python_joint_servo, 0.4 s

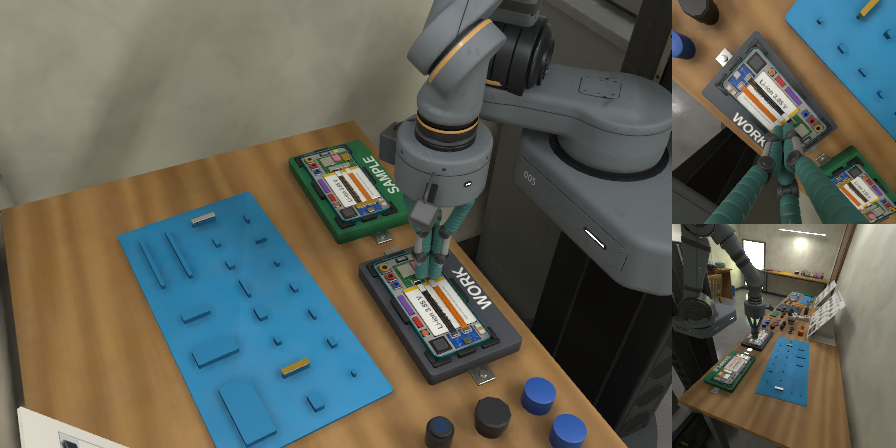R joints 46 -85 6 137 -11 43 118, 350 37 44, 0 1 -100, 100 0 0, 2. Torso joints 624. Base. Camera 698 519 648, -31 -67 -67, -91 42 0
arm.servo_j([0.804, -1.487, 0.104, 2.387, -0.184, 0.751, 2.056])
arm.gripper.move(0.002)
torso.move(0.624)
base.move(0.000, 0.000, 0.000)

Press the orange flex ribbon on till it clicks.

arm.servo_j([0.805, -1.489, 0.121, 2.397, -0.175, 0.720, 2.064])
arm.gripper.move(0.000)
